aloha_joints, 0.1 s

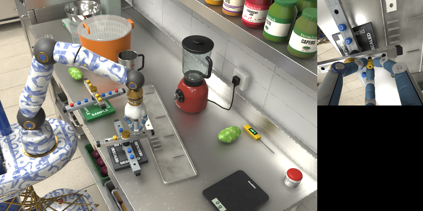R joints 21 17 -15 97 4 67 18, 427 -246 153, 0 -1 -100, 57 -82 1, 12, tips 0 -14 147, 12 7 147, -11 7 146. Torso joints 522. Base. Camera 27 -1113 1107, 38 65 -65, 87 -49 2
[0.368, 0.288, -0.264, 1.686, 0.072, 1.172, 0.320, 0.08, 0.000, -0.014, 0.147, 0.012, 0.007, 0.147, -0.011, 0.007, 0.146, 0.522, 0.000, 0.000, 0.000]

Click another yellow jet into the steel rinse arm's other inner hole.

[0.367, 0.289, -0.264, 1.693, 0.071, 1.165, 0.320, 0.00, 0.000, -0.002, 0.141, -0.002, -0.002, 0.138, 0.001, -0.001, 0.138, 0.522, 0.000, 0.000, 0.000]
